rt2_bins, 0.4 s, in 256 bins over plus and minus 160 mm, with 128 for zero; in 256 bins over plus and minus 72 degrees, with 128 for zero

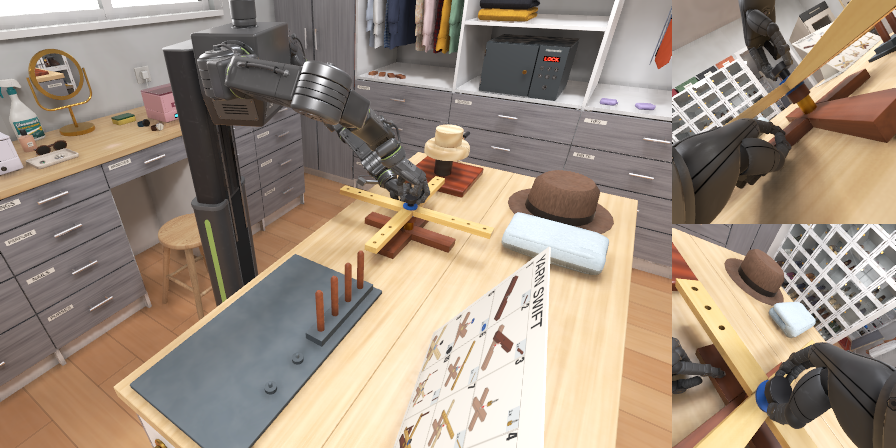R 518 -135 115, 0 0 -100, 99 -12 0, 29, tips 11 19 104, 21 60 106, 6 60 105, -8 34 51, -18 33 46. L 506 -28 -2, 29 -41 -86, -69 54 -49, 0, tips 28 -66 79, 24 -92 102, 4 -33 54, -8 -32 49, -18 -32 46. Base. Camera 499 -1090 629, -16 83 -54, 98 18 -1

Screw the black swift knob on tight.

0 128 129 128 128 127 91 215 130 133 125 127 125 127 128 126 127 128 129 125 128 129 126 128 128 128 128 128 128 255 128 128 128 128 127 128 128 128 128 128 128 128 128 128 128 128 128 128
